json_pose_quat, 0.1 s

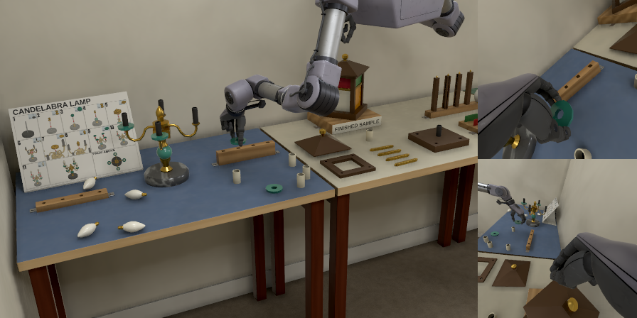R 395 -256 376, -21 25 -94, 66 75 5, 0, tips 15 41 124, 21 52 125, 5 49 125, -12 41 60, -27 39 55. L 368 350 136, 0 0 -100, -89 46 0, 51, tips 15 -13 124, 23 -79 125, 5 -79 126, -12 -43 56, -28 -40 51. Base. Camera -996 1481 831, 71 -58 -40, -65 -75 -5
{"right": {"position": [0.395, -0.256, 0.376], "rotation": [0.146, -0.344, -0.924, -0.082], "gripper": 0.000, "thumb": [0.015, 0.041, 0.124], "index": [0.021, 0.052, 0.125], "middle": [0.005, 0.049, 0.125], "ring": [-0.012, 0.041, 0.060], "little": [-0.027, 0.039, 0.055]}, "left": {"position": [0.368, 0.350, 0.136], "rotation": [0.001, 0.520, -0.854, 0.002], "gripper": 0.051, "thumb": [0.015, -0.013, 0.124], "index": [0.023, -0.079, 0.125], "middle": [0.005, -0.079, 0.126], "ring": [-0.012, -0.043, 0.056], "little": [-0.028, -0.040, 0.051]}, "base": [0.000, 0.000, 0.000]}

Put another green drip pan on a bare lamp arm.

{"right": {"thumb": [0.016, 0.045, 0.123], "index": [0.021, 0.049, 0.124], "middle": [0.005, 0.049, 0.124], "ring": [-0.011, 0.041, 0.060]}, "left": {"position": [0.379, 0.359, 0.169], "rotation": [0.001, 0.511, -0.860, 0.002], "gripper": 0.036, "thumb": [0.016, -0.024, 0.123], "index": [0.023, -0.074, 0.125], "middle": [0.005, -0.073, 0.124], "little": [-0.027, -0.040, 0.051]}}
